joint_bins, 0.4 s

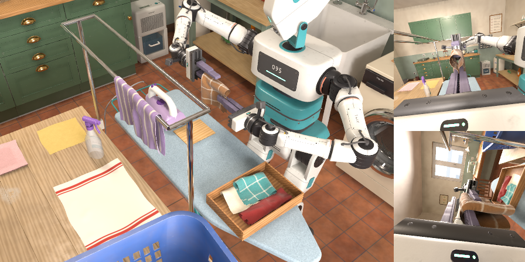R joints -46 113 46 118 23 42 -15, 406 -74 1257, 8 100 0, 1 0 -100, 24. L joints 81 50 -83 110 -8 36 93, 408 -39 1195, -9 -100 0, -100 9 1, 3. Torso joints 395. Base. Camera 1276 843 2102, -49 -58 -66, -76 65 -1

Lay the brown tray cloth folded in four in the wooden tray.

153 99 106 116 96 161 156 48 128 128 128 128 128 128 128 0 128 128 128 128
